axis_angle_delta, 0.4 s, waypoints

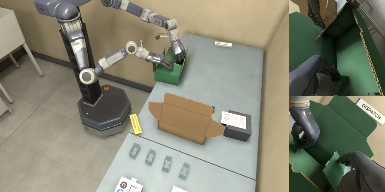R 605 -95 971, 39 11 -91, 88 25 41, 96, tips 15 -14 122, 21 99 126, 4 107 125, -13 107 121, -28 103 103. L 656 78 921, 26 16 -95, -49 87 1, 0, tips 15 -43 123, 20 -55 126, 5 -52 124, -12 -49 120, -24 -48 108. Base. Camera 880 -1022 1783, -26 61 -74, 92 40 0

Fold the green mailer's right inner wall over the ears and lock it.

right position: 0.2 0.1 -0.4; rotation: -0.24 0.65 0.72 0.8; gripper: 9.6; thumb: -0.1 0.4 0.1; index: 0.2 -0.2 0.1; middle: -0.1 0.0 0.1; ring: 0.0 0.0 0.0; little: 0.0 0.1 0.0
left position: -0.2 0.0 -2.2; rotation: 0.10 0.99 -0.06 2.9; thumb: 0.5 -3.6 -2.2; index: -0.1 2.2 -1.1; middle: 0.0 0.9 -0.5; ring: 0.0 0.2 -0.1; little: -0.4 -0.3 0.1
base: 0.0 0.0 0.0
